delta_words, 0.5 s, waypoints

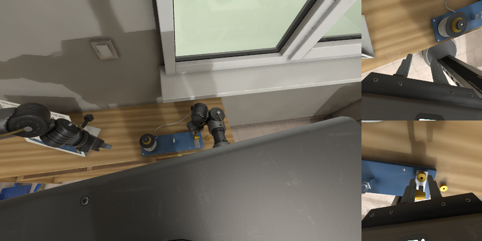R 93 786 316, 1 100 -6, 87 2 48, 29. L -357 619 180, 18 98 9, 90 -12 -42, 46. Base. Camera 849, 0 90 44, 100 0 0

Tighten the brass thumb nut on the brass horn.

R down 15 ccw 19 tipleft 1 L away 1 tipaway 0 B500500501
